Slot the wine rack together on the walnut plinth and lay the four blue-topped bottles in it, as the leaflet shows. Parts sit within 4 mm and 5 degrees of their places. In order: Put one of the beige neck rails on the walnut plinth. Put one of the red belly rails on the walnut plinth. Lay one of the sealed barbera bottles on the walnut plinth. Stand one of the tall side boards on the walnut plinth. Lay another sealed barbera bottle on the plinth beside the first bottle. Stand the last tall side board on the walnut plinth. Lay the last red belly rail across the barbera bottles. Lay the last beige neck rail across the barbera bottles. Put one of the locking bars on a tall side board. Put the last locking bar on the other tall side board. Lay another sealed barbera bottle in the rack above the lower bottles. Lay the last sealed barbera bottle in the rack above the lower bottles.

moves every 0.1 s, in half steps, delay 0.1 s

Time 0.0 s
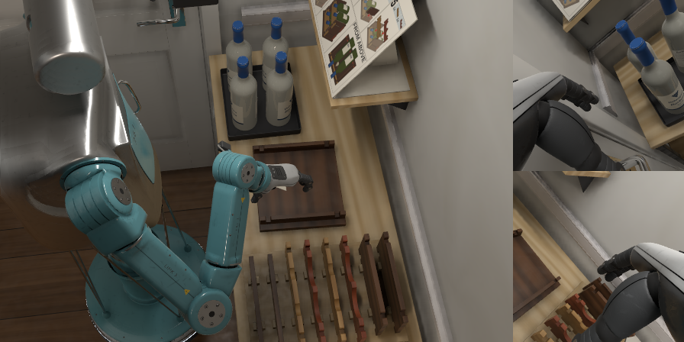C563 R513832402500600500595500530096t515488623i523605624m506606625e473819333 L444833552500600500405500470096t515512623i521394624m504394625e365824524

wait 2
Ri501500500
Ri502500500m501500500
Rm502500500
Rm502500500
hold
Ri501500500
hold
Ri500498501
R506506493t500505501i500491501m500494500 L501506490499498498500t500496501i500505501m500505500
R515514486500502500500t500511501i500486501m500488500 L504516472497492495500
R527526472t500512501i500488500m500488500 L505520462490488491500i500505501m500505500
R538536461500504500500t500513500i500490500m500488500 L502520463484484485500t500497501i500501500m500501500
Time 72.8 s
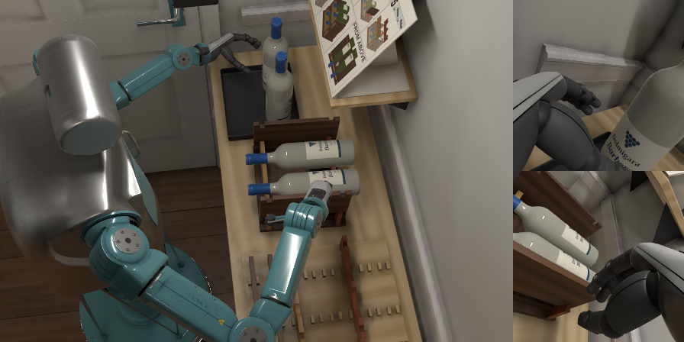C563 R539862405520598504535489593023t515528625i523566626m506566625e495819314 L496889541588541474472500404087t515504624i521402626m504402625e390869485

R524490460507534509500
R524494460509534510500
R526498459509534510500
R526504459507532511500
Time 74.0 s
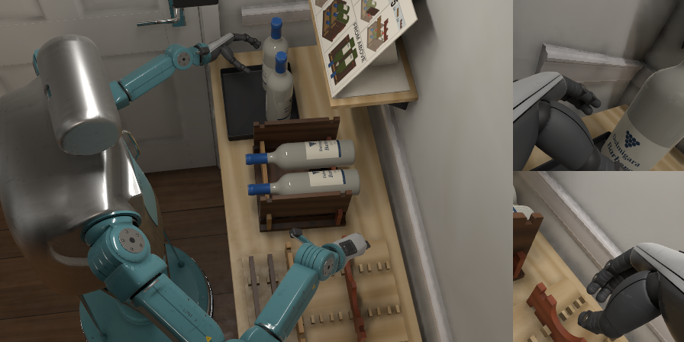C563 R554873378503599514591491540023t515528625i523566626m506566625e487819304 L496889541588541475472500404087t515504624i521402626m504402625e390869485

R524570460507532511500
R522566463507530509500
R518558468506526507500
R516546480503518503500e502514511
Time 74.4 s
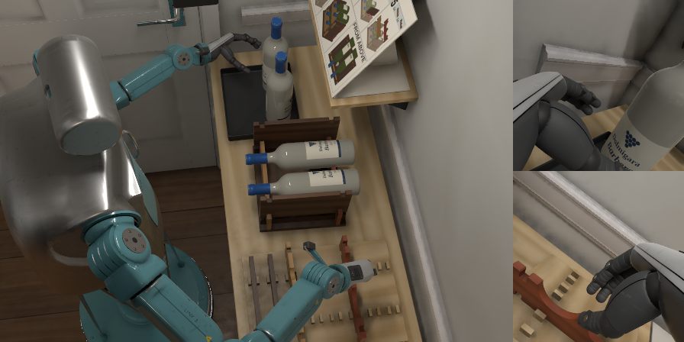C563 R559888370499598520598497518023t515528625i523566626m506566625e485824305 L496890541588541475472500404087t515504624i521402626m504402625e390869485

R516534491502508501500
R510518497
hold
R500500500
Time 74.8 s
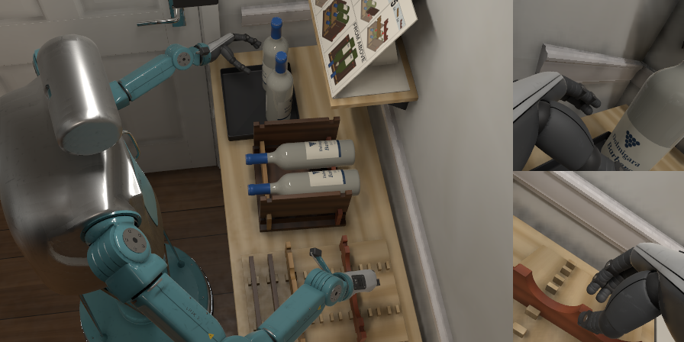C563 R561894368499598521599498512023t515528625i523566626m506566625e486827307 L496889541588541475472500404087t515504624i521402626m504402625e390869485

hold
R500502500
R500516500
R500530500
R500540500
R500544500497502501500t500504500i500496500m500498501
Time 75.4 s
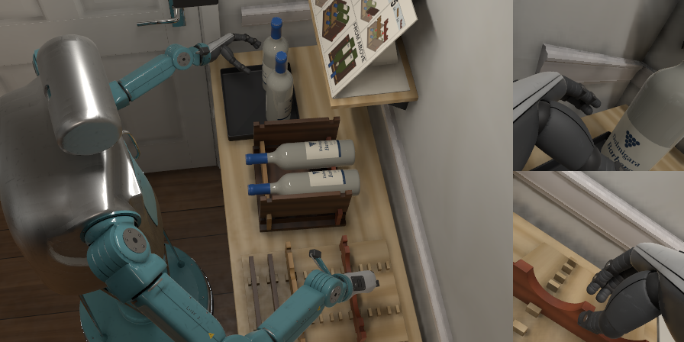C563 R561897368499598521599498512023t515528625i523566626m506566625e486828308 L496890541588541475472500404087t515504624i521402626m504402625e390869485

R500538500t500507500i500494500m500496501
R500530500i500494500m500495500
R500518500t500506500i500494500m500494500
Rt500505500i500494500m500494500
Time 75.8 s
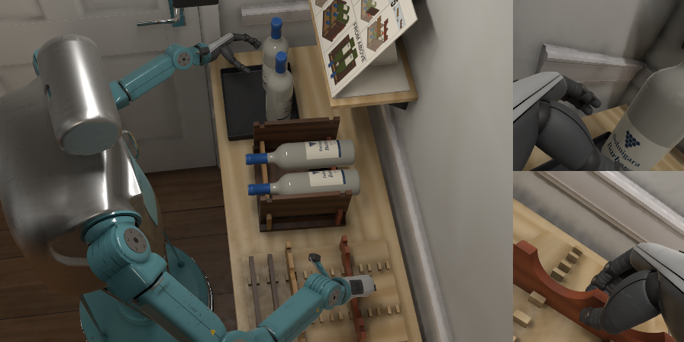C563 R561905368499598520599499511014t515533625i523561626m506562626e486832311 L496890541588541475472500404087t515504624i521402626m504402625e390869485

Rt500500499i500497500m500494500
Rt500503499i500497499m500499499
Rt501508497i500496498m500498498
Rt501514496i499495498m500497498
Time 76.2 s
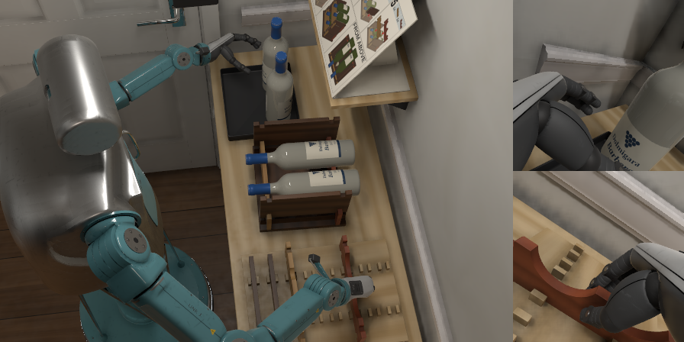C563 R561906368499598520599498511010t515533625i524557626m506558626e486833311 L496889541588541475472500404087t515504624i521402626m504402625e390869485

Rt501515496i499493498m500495498
R500496500t501514496
R500486500m500494497
R500476500i498492497
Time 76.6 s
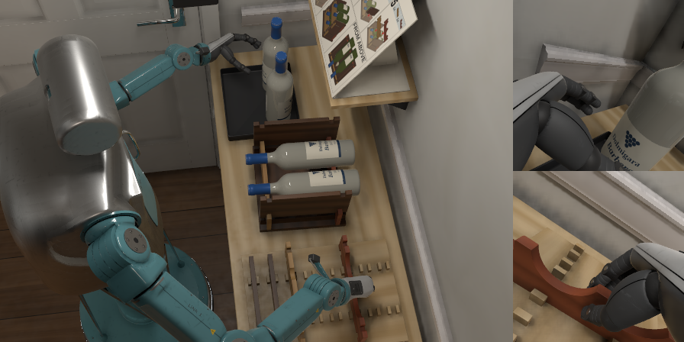C563 R561906368499598520599499511008t515536625i524558626m506558626e486833311 L496890541588541475472500404087t515504624i521402626m504402625e390869485

R500472500
R500476500
R500486500
hold
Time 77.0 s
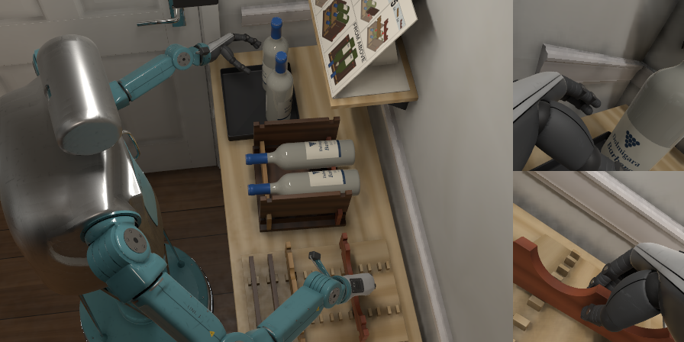C563 R561901368499598520599498511007t515536625i524557626m507558625e486831310 L496889541588541475472500404087t515504624i521402626m504402625e390869485

hold
R499480502
R499458504
R499432508
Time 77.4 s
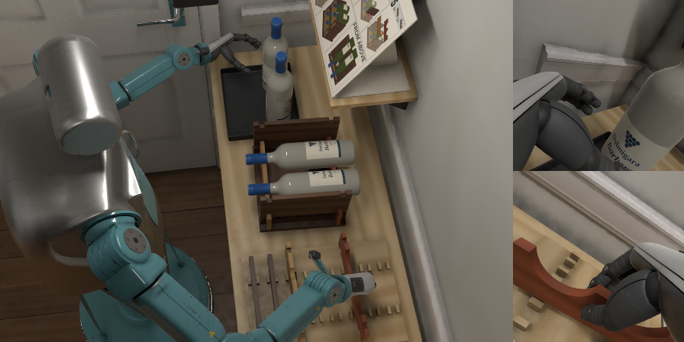C563 R561899369499598520599499511007t515536625i524557626m507558625e486830309 L496890541588541475472500404087t515504624i521402626m504402625e390869485

R498412512502502501500
R496402516
R497400525500502500500e513464494
R495404537e519470505
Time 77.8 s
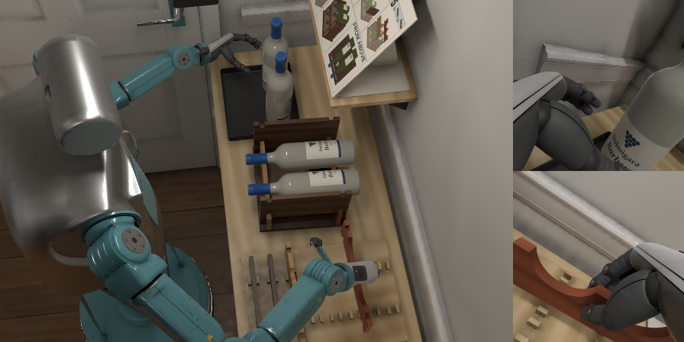C563 R561882371499598521599498510007t515536625i524557626m507558625e486824306 L496889541588541475472500404087t515504624i521402626m504402625e390869485

R492410550500502500500e525480520
R492422567t503513496
R491434580
R489452592500502500500
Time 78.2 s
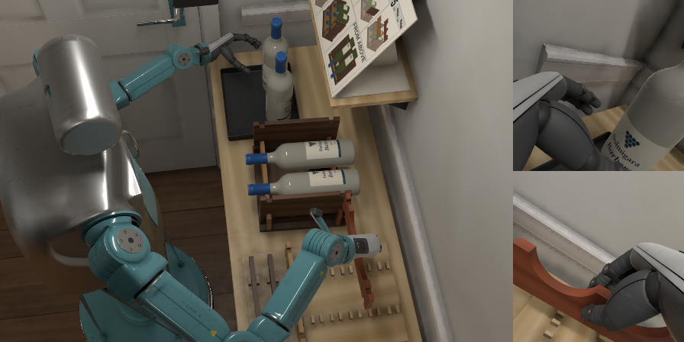C563 R560863381500598521600498509007t515536625i524557626m507558625e492819310 L496889541588541475472500404087t515504624i521402626m504402625e390869485

R489468598
R488484602
R488492602e531506584
R487500604502502501500e525504586
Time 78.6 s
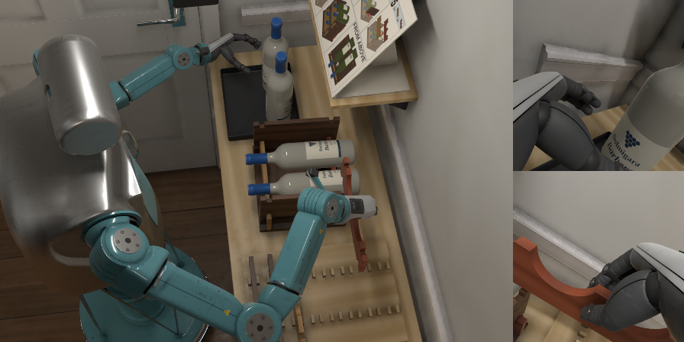C563 R557855402500598521600498508007t516536625i524557626m507558625e499821325 L496890541588541475472500404087t515504624i521402626m504402625e390869485

R487500604
R487502604
R487502604
R489502605500502500500
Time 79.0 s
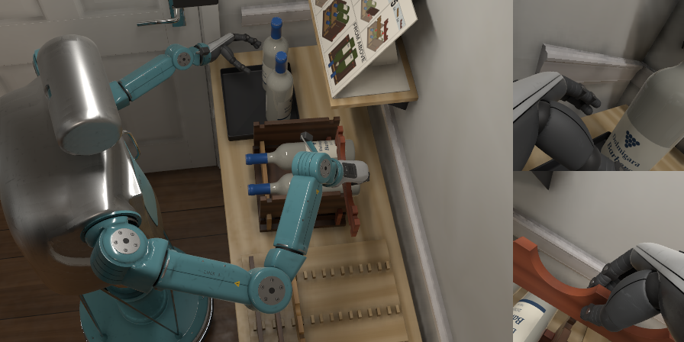C563 R555856424500598521600498507007t516536625i524557626m507558625e504822344 L496890541588541475472500404087t515504624i521402626m504402625e390869485

R491504599501504498500
R491510582501504498500
R494520562501504498500
R497526535e492502533
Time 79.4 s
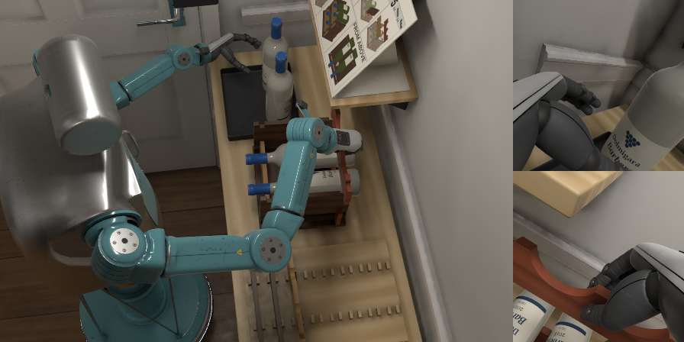C563 R553857445501598521600498505007t516536625i524557626m507558625e503822365 L496890541588541475472500404087t515504624i521402626m504402625e390869485

R499528515e496504511
R499518502
hold
hold
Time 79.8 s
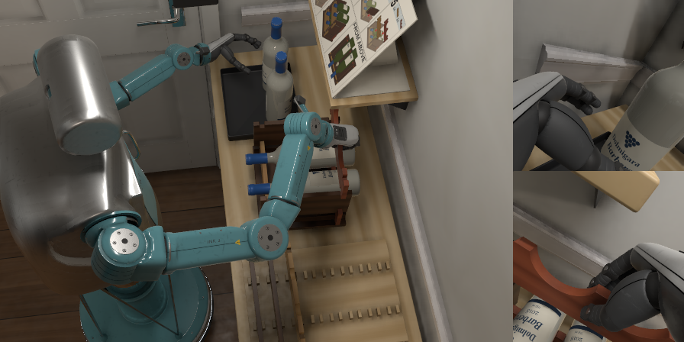C563 R553862450501598521600498504007t516536625i524557626m507558625e502823369 L496889541588541475472500404087t515504624i521402626m504402625e390869485

hold
R503502499501498503500
R503504497501496503500
R503506497
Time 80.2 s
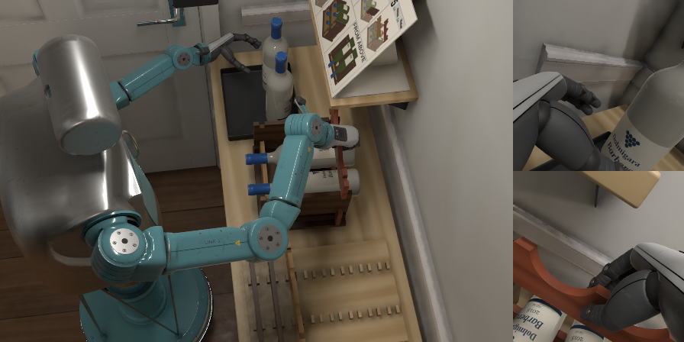C563 R553863450500598522600499505007t516536625i524557626m507558625e502823369 L496890541588541475472500404087t515504624i521402626m504402625e390869485

R500508500500498500500
R500514500
R498522499
R500526500
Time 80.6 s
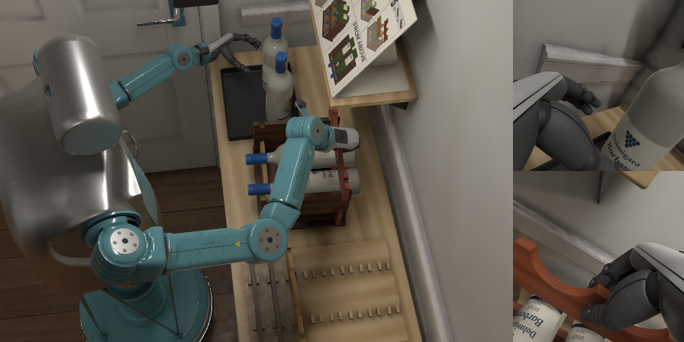C563 R553865449500598522600499506007t516536625i524557626m507558625e502824369 L496890541588541475472500404087t515504624i521402626m504402625e390869485

R500526500
R500524500
R500522500
R500512500
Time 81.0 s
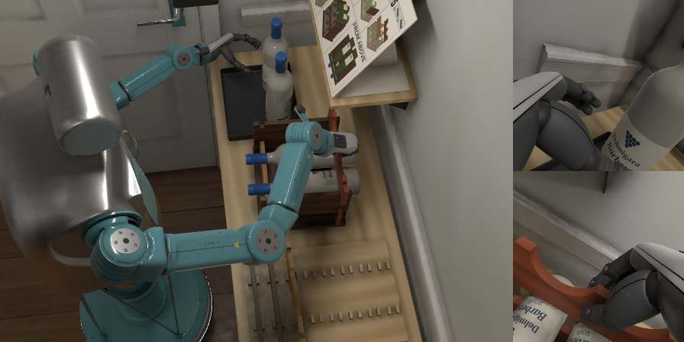C563 R553871449500598522600499506007t516536625i524557626m507558625e501827369 L496890541588541475472500404087t515504624i521402626m504402625e390869485

hold
Rm499495498
hold
R500502500t502510497i499494498m500496499
Rt501503499i500498499m500499499
R500500500t500499500i500501500m501500500
Rt500499500i500501500m500501500
R500494500t500498500i499502500m500502500
R500478500t500498500i500502500m500503500
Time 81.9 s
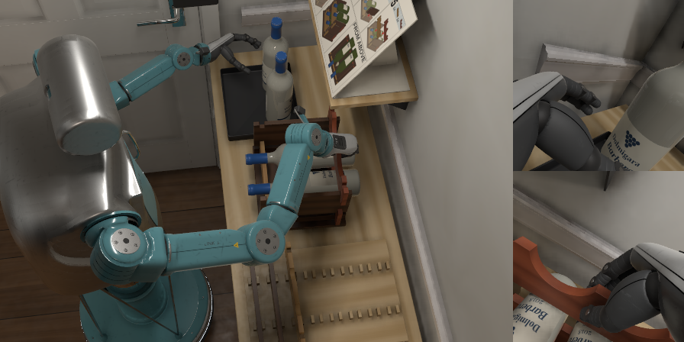C563 R553871449500598522600499506010t516534625i524559626m507559625e500827369 L496890541588541475472500404087t515504624i521402626m504402625e390869485

R500460500t500495500i500506500m500506500
R498448493t500494500i500506500m500506500
R494446483497500501500t500496500m500504500
R484462458496498500500e514486456
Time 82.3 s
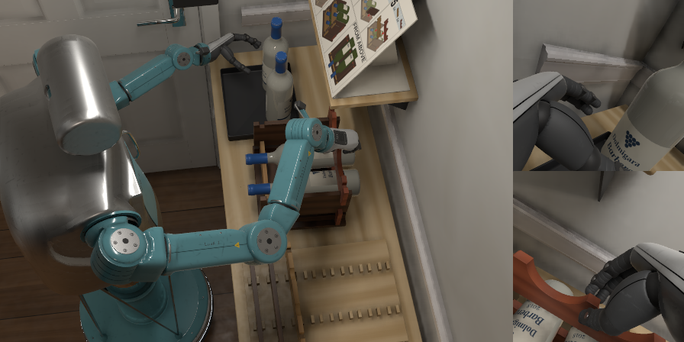C563 R553864449500598522600498506020t516529625i524564626m507565625e502825368 L496890541588541475472500404087t515504624i521402626m504402625e390869485

R476482433494498500500
R468494413494498500500
R464496403494498500500
R462498401494498500500
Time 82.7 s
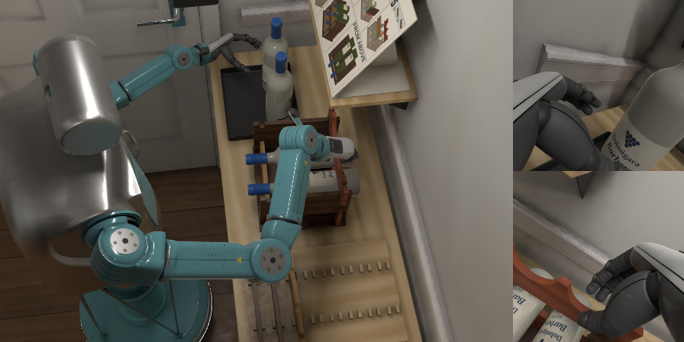C563 R548859436500598518600498507023t516528625i524566626m507566625e504824355 L496890541588541474472500404087t515504624i521402626m504402625e390869485

R462500401491498501500
R463502399491500501500e486492407
R463506399491500501500e480488405
R465516399491498501500e473490407
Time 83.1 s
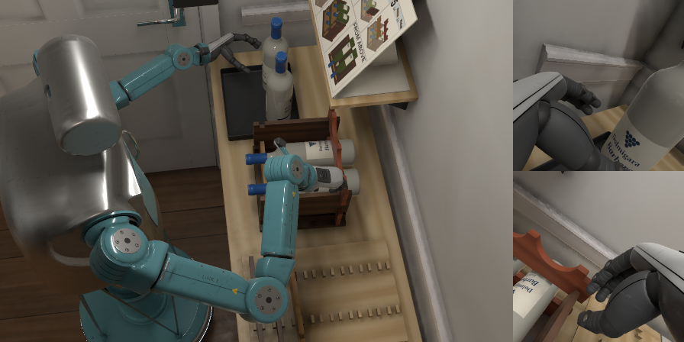C563 R540858415501599513600498508023t516528625i524566626m507566625e501825335 L496889541588541474472500404087t515504624i521402626m504402625e390869485

R466526402491498501500e466492408
R468540407491498501500e459492414
R470554414493498502500
R474566420494498500500
